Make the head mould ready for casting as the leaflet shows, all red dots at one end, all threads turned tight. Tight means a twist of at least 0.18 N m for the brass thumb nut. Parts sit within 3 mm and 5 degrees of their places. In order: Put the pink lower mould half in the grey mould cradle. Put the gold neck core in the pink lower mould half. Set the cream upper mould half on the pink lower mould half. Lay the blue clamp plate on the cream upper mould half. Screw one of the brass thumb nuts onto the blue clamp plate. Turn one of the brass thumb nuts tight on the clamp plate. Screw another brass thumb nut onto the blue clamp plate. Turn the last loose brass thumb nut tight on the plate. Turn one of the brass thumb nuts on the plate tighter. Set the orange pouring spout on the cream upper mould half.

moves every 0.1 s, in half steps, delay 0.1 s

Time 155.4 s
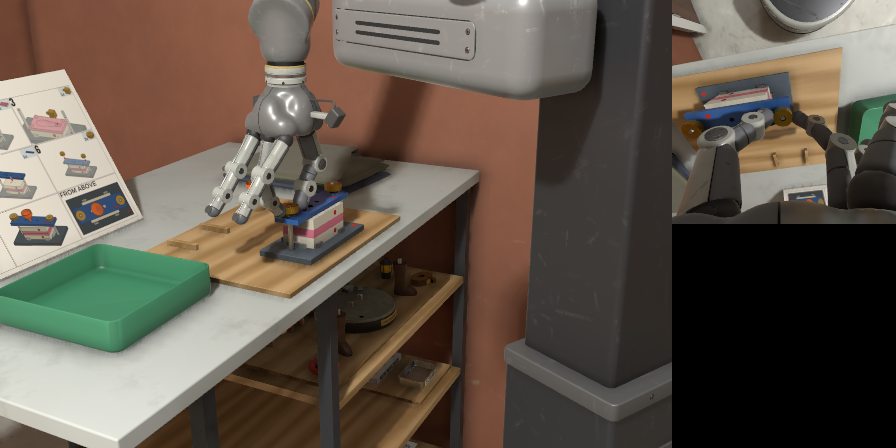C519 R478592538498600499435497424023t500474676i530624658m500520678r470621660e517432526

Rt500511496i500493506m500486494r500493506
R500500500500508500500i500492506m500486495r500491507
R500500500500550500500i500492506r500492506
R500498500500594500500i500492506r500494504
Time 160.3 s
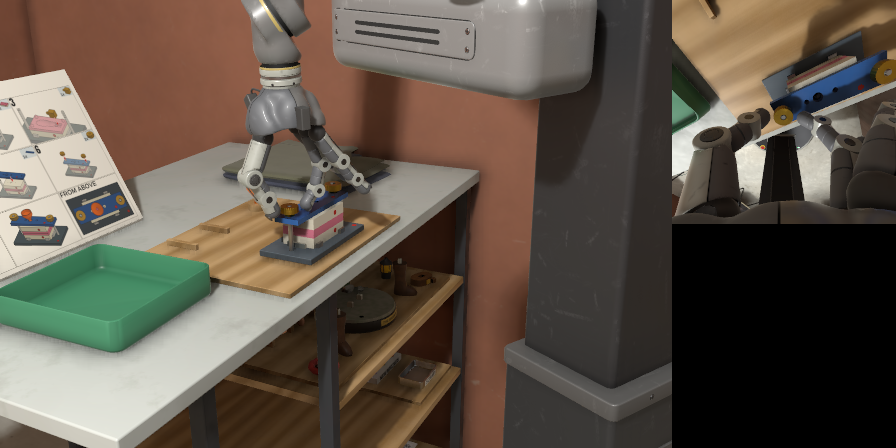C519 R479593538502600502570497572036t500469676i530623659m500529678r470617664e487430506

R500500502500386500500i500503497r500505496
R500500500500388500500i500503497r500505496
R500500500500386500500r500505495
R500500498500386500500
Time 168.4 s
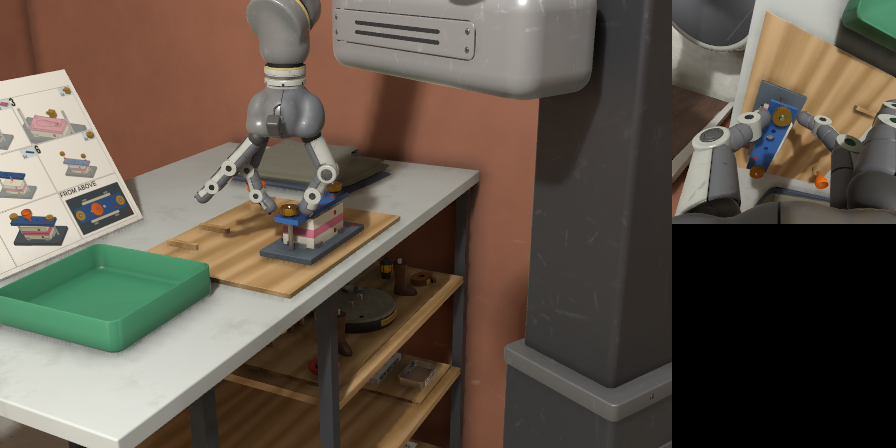C519 R478593538497600501400497495036t500469676i530623658m500528678r470622659e506430520

R500500500500386500500
R500500500500394498500t500504500m500496500r500502498
R500500500500434498500m500495500e531510520
R500500500500478500500t500504500m500495500
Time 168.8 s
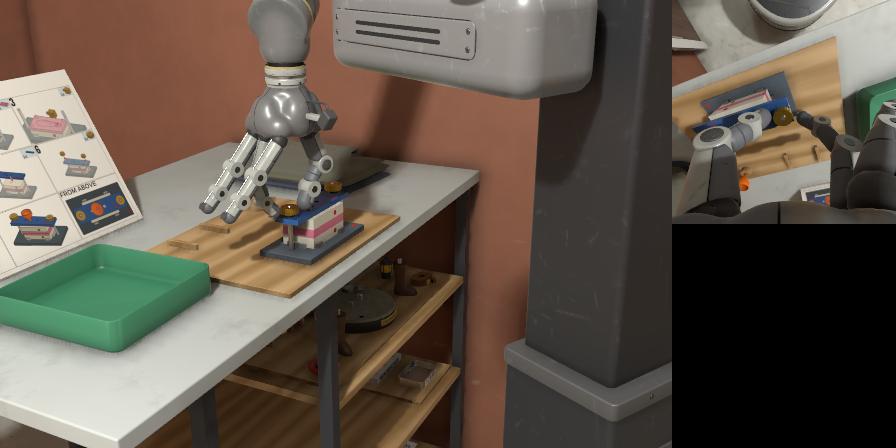C519 R478593538498600499429498430031t500472676i530623658m500526678r470622660e515432525

Rt500504500m500495500r500503497
Rt500504500m500495500
Rt500499500m500495500
Rt500502499i500501499m500497499
Rt500506498i500499501m500492497r500501499
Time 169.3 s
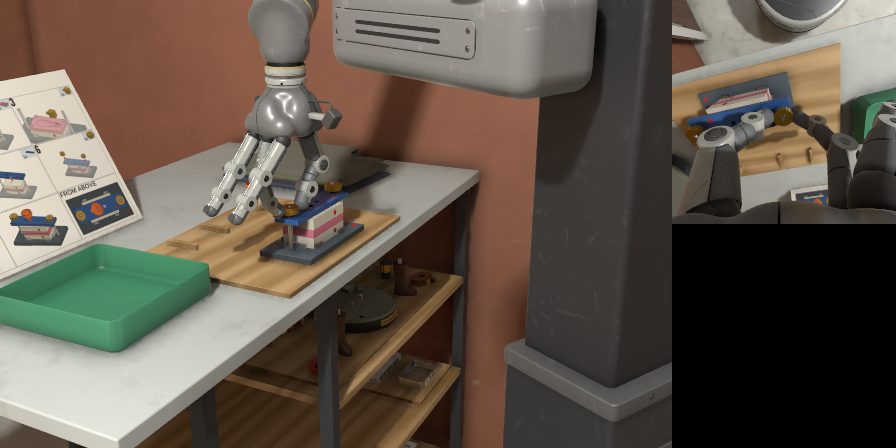C519 R478593538498600499430498429025t500473676i530623659m500521678r470621661e515432526

Rt500510497i500495505m500487495r500497502
Rt500510497i500491507m500487495r500493505
R500498500500508500500t500510497i500491507m500486495r500493505
R500498500500544500500i500492506r500496503
R498500500500582500500i500492505r500499500
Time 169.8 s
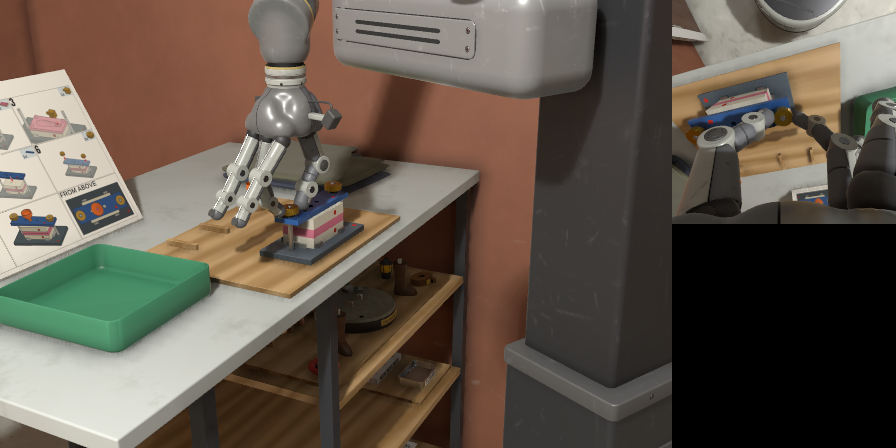C519 R478593538498600499425498434023t500475675i530614666m500521678r470608670e514432525

R498500500500600500500i500492505r500501499
R500498500500604502500i500493504
R500500502500604502500i500492504r500503498
R500500502500604500500
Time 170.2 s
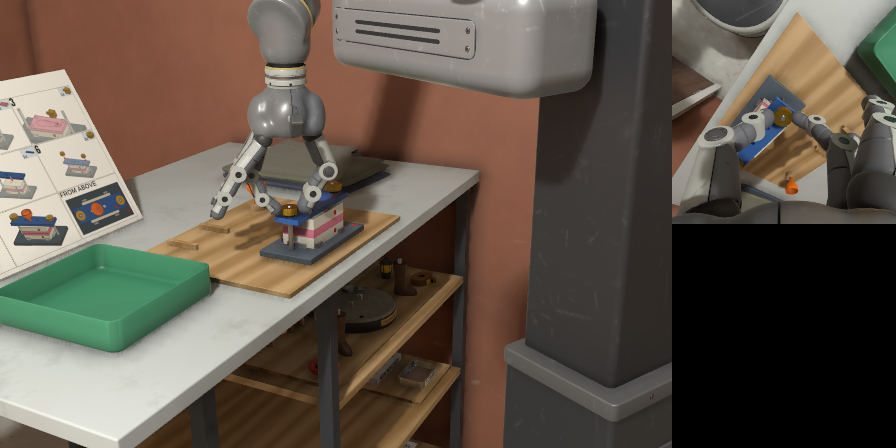C519 R478593538497600501400497504023t500475675i530605672m500521678r470604673e506430520

R500498500500602500500i500494503
R500500500500602500500i500494503
R502500502500602500500
R502500500500602500500
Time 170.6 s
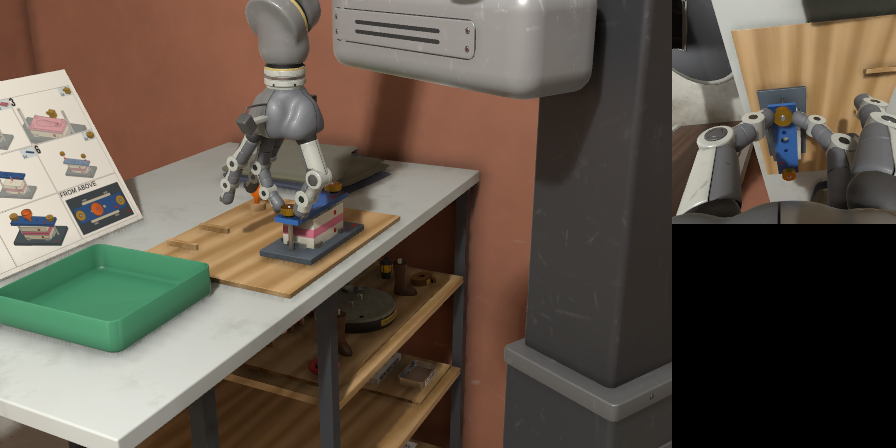C519 R478593538498600502433497574023t500475675i530597675m500521678r470604673e498429515

R502500500500602500500
R502500500500602500500
R502500500500602500500
R502500500500594500500
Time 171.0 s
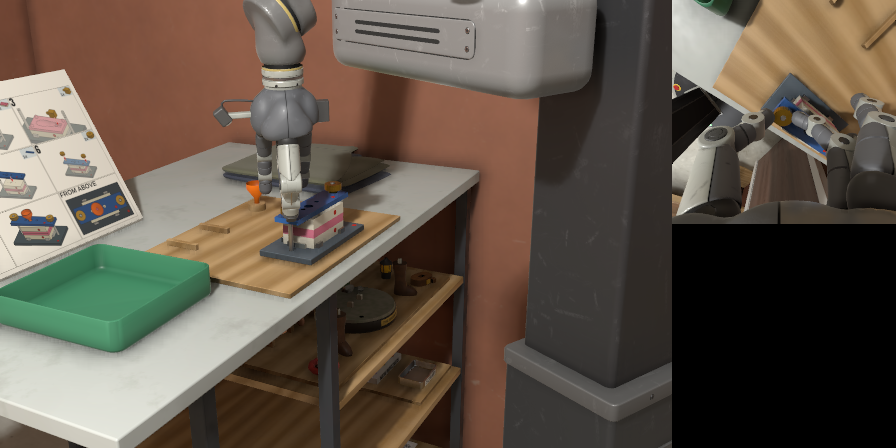C519 R478593538500600503505497600023t500475675i530595676m500521678r470604673e492430510

R502498500500558500500
R502498500500520500500
hold
hold
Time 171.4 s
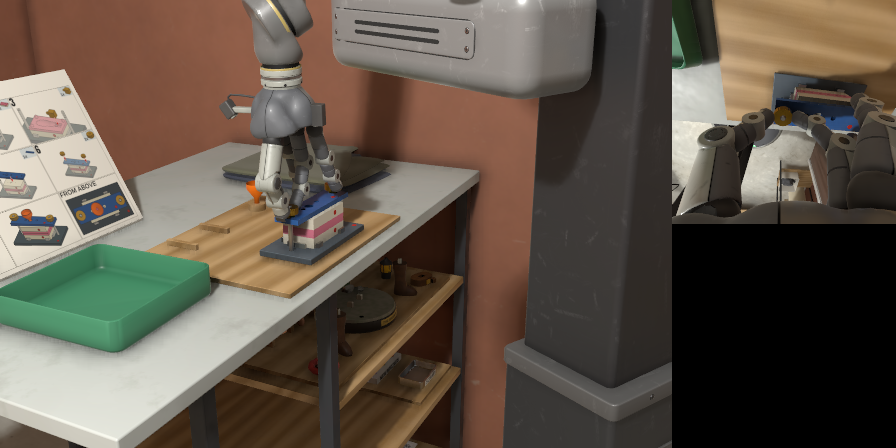C519 R478593538501600502541497591023t500475676i530595676m500521678r470604673e490430508

Rt500505499m500493498r500502499
Rt500499500m500499500r500501500
Rt500498500m500501500
R500500500502494500500t500497500m500503500r500499500
R500502498502464500500t500497500m500504500
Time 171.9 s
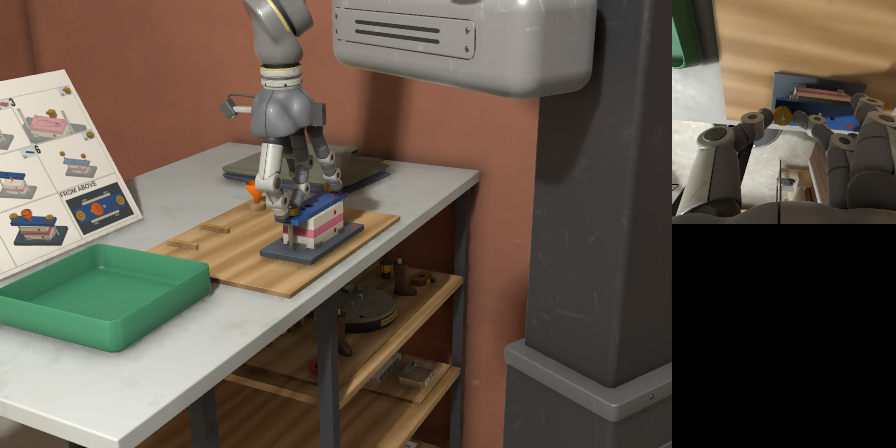C519 R479593538501600503540497592026t500473676i530595676m500522678r470604673e490430508

R500504498502432500500t500496500i500502499m500505500r500502499
R500502500502418500500t500498500i500512494m500505500r500512492
R500500500502416500500i500519489r500519487
R500500500502418500500i500521486r500513491
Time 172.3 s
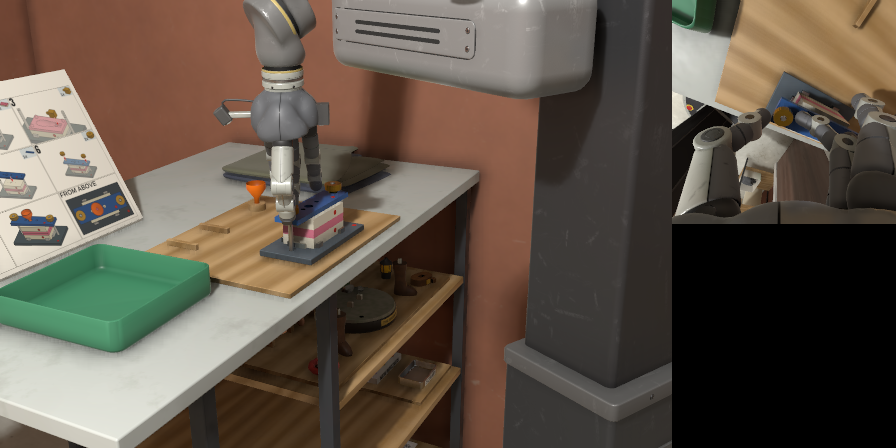C519 R478593538500600505490495599035t500469676i530602673m500527678r470605672e494429511

R500500500502424500500t500504500i500519486m500495500r500517487
R500500500500452500500t500505500
R500500500t500505500m500495500
Rt500505500m500494500
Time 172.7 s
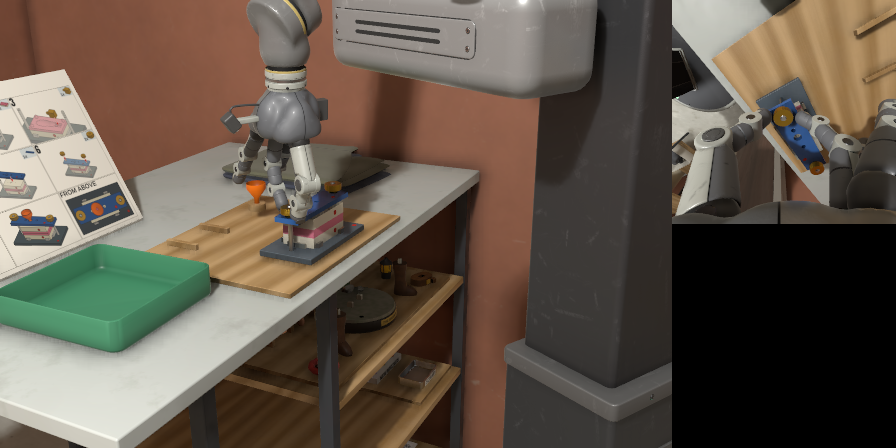C519 R478593538498600505447495585028t500473676i530624658m500524678r470621660e497429514

Rt500505500m500495500
Rt500501500m500494500
Rt500506498i500498501m500490496r500501499
Rt500514495i500495504m500479491r500497502
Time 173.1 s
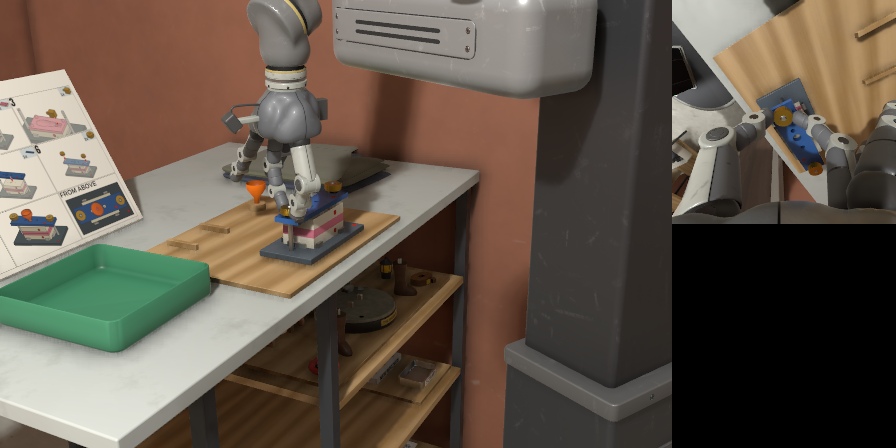C519 R478593538498600505448495585023t500475676i530624658m500521679r470622659e497429514

R500500500500506500500t500520492i500493506m500471486r500493505
R500500500500538500500i500492506m500473487r500492506
R500498500500574500500t500520492i500492506m500472487r500495504
R500498500500588500500i500492506r500498501
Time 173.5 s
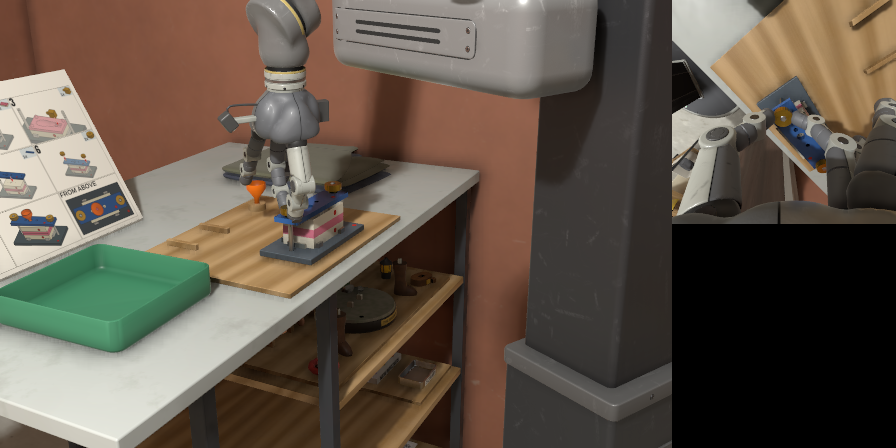C519 R478593538499600505474495597020t500476676i530615665m500519678r470609669e494429512

R500498500502590500500i500492505r500499500
R500498500502592500500i500492505
R500498500500586500500i500492505r500495503
R500498500500552500500i500492505r500492504
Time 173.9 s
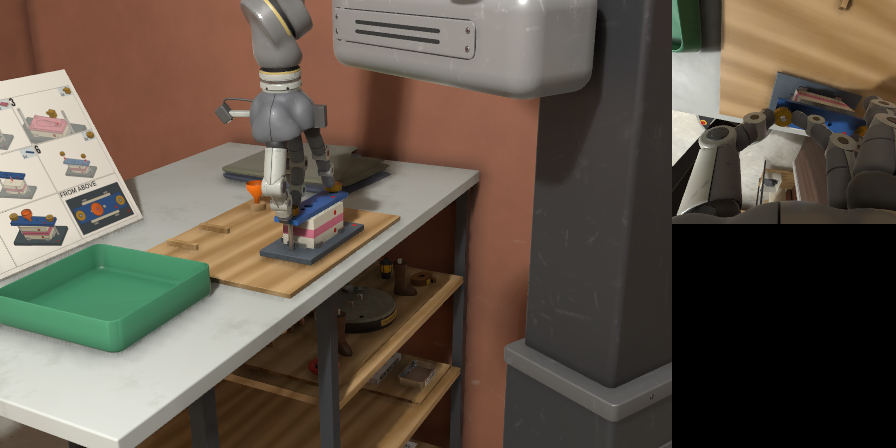C519 R478593538503600505542495591020t500476676i530606671m500520678r470607670e487430506

Ri500492505
Ri500494503r500494503
Rr500494503
hold
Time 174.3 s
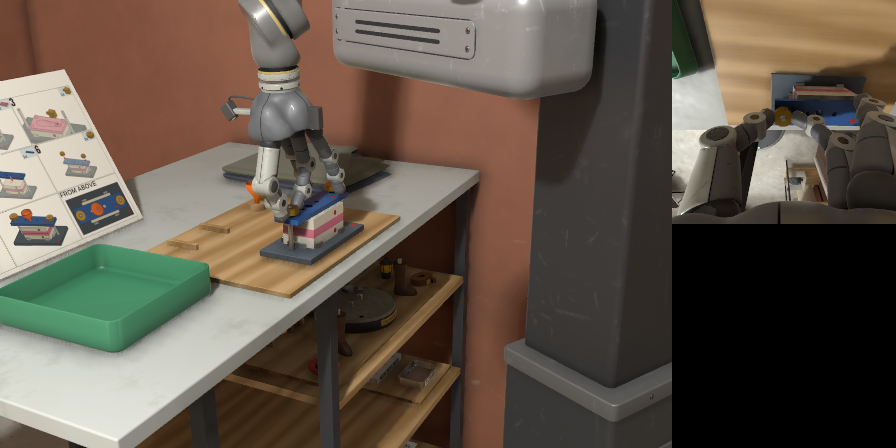C519 R478593538503600505548494588020t500476676i530597675m500519678r470599675e486430506

Ri500498501r500496502
hold
hold
R502496500
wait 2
R500498500500540502500
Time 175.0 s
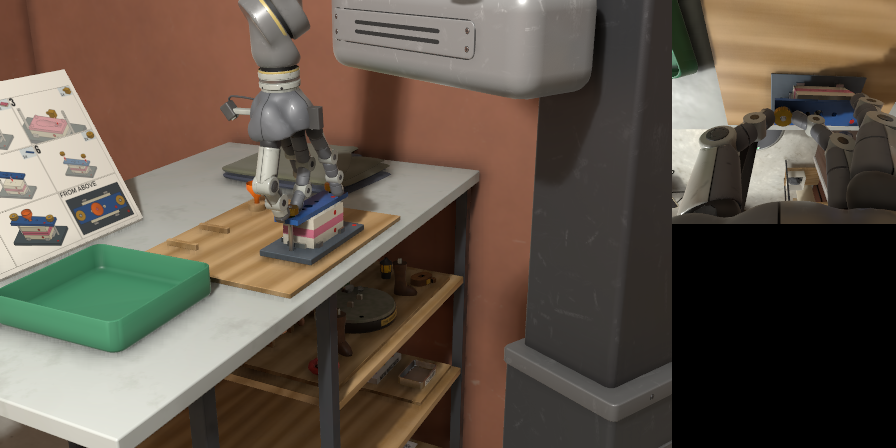C519 R478593538503600505547494588020t500476676i530596676m500519678r470595677e487430506

R500498500500578502500
R502496500500590500500
R500498500500584500500
R500498500500552500500
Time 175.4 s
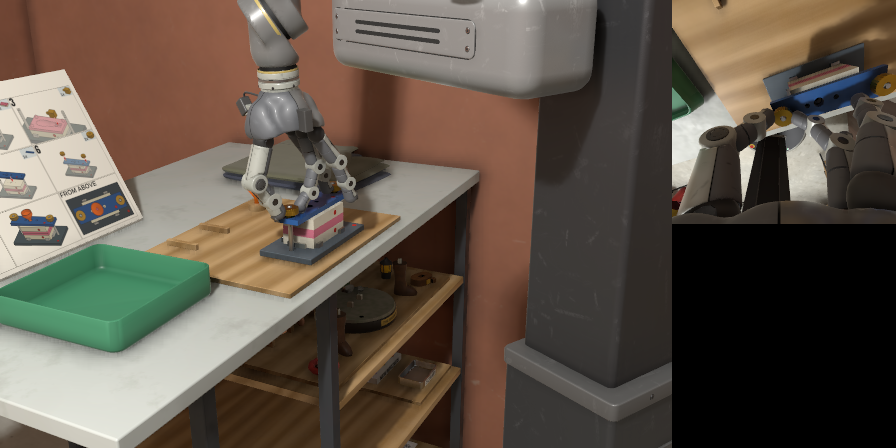C519 R478593538504600503586495550020t500476676i530596676m500519678r470595677e481432501

R502496500500518500500
hold
hold
R502496500500532500500
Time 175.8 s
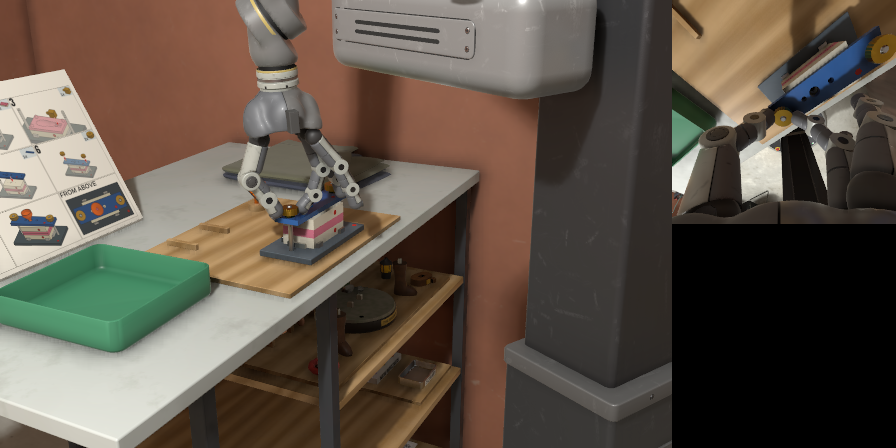C519 R478593538505600502593495536020t500476676i530596676m500519678r470595677e480432500

R502498500500568500500
R502498500500580500500
R502496500500574500500e479510479
R500496500500546500500
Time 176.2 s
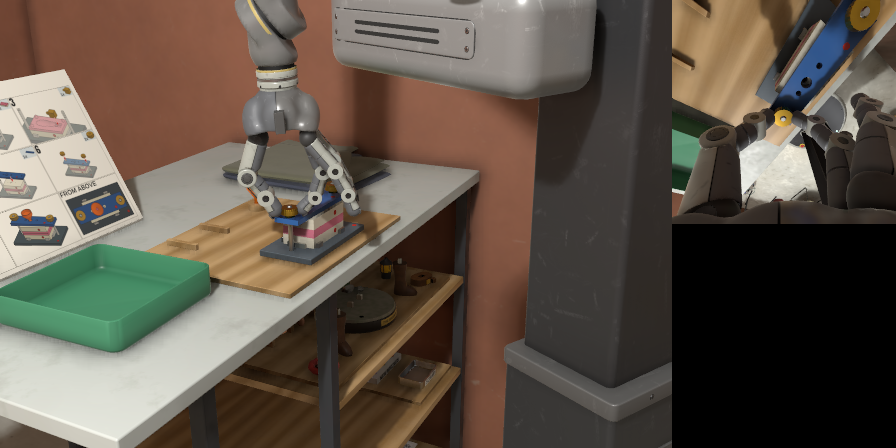C519 R478593538505600500599495490020t500476676i530596676m500519678r470595677e475435496

R500496500500516500500
hold
hold
hold
hold
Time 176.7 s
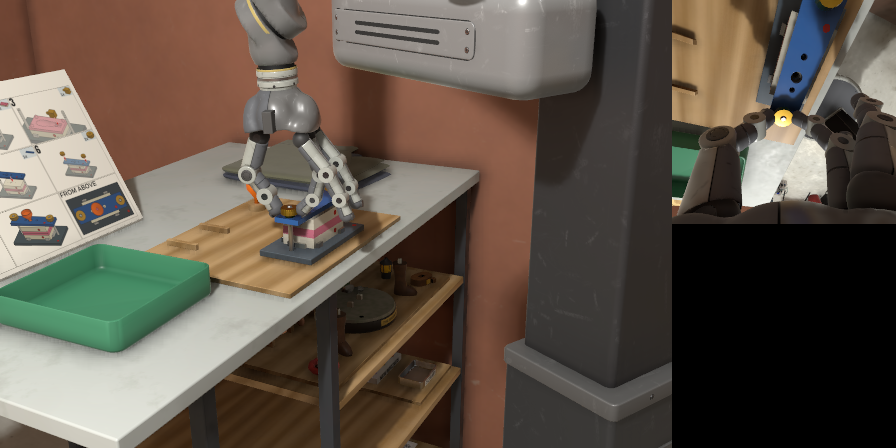C519 R478593538505600499597495477020t500476676i530596676m500520678r470595677e474435495

R502496500
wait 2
R502496498500528500500
R502496498500554500500
R502496498500562500500
R502496500500558500500
